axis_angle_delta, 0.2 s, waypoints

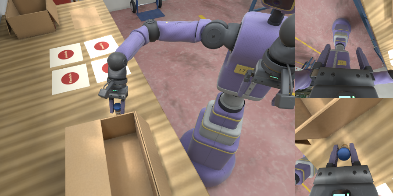R 387 -409 81, 48 13 -87, 25 -97 0, 29. L 328 -11 279, 0 0 -100, 0 -100 0, 68. Camera 711 -131 645, -57 -27 -77, -40 91 -2

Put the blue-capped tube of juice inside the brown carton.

right position: 0.0 0.3 4.8; rotation: -0.33 -0.50 0.80 0.6; gripper: 2.3
left position: 0.0 0.0 0.0; rotation: -0.76 -0.65 0.02 0.1
